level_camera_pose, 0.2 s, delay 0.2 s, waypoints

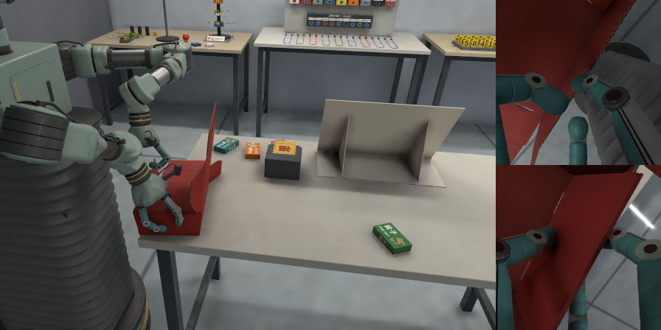R -200 644 798, 41 91 1, 1 0 -100, 38, tips 0 -32 146, 22 12 146, -21 11 146. L -288 582 932, 6 96 -28, -47 -22 -85, 9, tips 0 0 147, 16 -9 108, -17 -10 109. Base. Camera 1469, 1 50 86, 100 -1 0
R450661450541591501501500400038t500500500i500500500m500500500 L428646483506596472453478415009t500500500i500500500m500500500 B500500500

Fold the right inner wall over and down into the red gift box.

R450661450541591500501500400038t500502500i501500500m499500500 L422651479505597475482476405010
